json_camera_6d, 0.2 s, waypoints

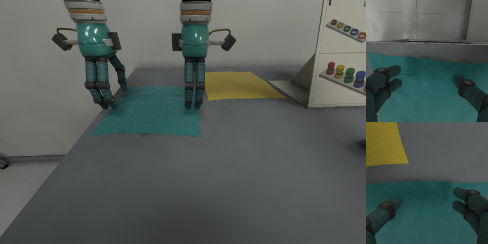R 23 -76 333, 0 77 63, 1 63 -77, 79, tips 0 -49 145, 12 48 147, -12 48 147. L -175 -75 329, 0 78 62, -1 -62 78, 80, tips 0 49 146, 12 -48 147, -12 -47 147. Base. Head 0 40. Camera 195, 0 -77 -64
{"right": {"position": [0.023, -0.076, 0.333], "rotation": [1.000, -0.006, 0.008, 0.010, 0.633, -0.774], "gripper": 0.079, "thumb": [0.000, -0.049, 0.145], "index": [0.012, 0.048, 0.147], "middle": [-0.012, 0.048, 0.147]}, "left": {"position": [-0.175, -0.075, 0.329], "rotation": [-1.000, 0.007, -0.007, -0.010, -0.621, 0.783], "gripper": 0.080, "thumb": [0.000, 0.049, 0.146], "index": [0.012, -0.048, 0.147], "middle": [-0.012, -0.047, 0.147]}, "base": [0.000, 0.000, 0.000], "head": [0.001, 0.699]}

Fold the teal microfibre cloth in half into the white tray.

{"right": {"position": [0.023, -0.081, 0.343], "rotation": [1.000, -0.013, 0.016, 0.021, 0.638, -0.770], "gripper": 0.080, "thumb": [0.000, -0.049, 0.145], "index": [0.012, 0.048, 0.147], "middle": [-0.012, 0.048, 0.147]}, "left": {"position": [-0.175, -0.079, 0.340], "rotation": [-1.000, 0.005, -0.005, -0.007, -0.631, 0.775], "gripper": 0.080, "thumb": [0.000, 0.049, 0.146], "index": [0.012, -0.048, 0.147], "middle": [-0.012, -0.048, 0.147]}, "base": [0.000, 0.000, 0.000], "head": [0.001, 0.699]}
